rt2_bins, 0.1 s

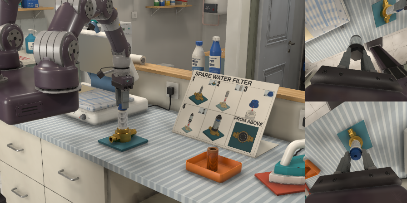R 476 69 169, 0 0 -100, 16 99 0, 37. L 394 305 335, 0 0 -100, -46 -89 0, 32. Base. Camera -488 -1241 641, 63 73 -27, 76 -65 0

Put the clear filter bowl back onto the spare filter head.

0 128 128 128 128 128 170 153 128 128 128 128 128 128 255 128 128 128
